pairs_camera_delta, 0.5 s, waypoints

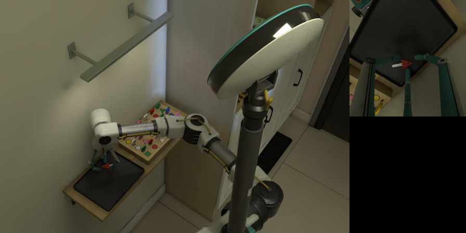R -305 217 1802, -7 69 72, -91 -34 24, 44, tips 0 -29 200, 24 14 199, -24 14 200. Base. Camera 1514, 3 -67 -74

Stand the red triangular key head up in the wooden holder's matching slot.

position x=+1 y=+3 z=+6 rotation rx=+0.2 ry=+0.3 rz=-0.2 grip=-11 thumb thumb_x=+0 thumb_y=+6 thumb_z=+0 index index_x=-5 index_y=-3 index_z=+0 middle middle_x=+6 middle_y=-3 middle_z=+0 | base forward=+0 left=+0 turn_left=+0.0
